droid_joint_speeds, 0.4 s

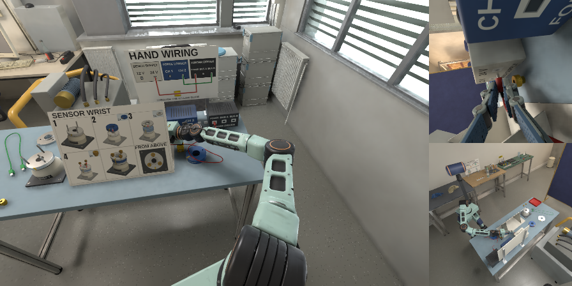R joints 50 104 79 83 144 -12 12, 757 121 52, 65 70 -28, -8 -31 -95, 11. Torso joints 378. Base. Camera -5 103 667, 65 -28 -70, -40 -92 0

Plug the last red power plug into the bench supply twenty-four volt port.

[-0.03, 0.02, 0.03, -0.07, -0.01, -0.02, -0.02, 1.00, 0.000, 0.000, 0.000, 0.000]
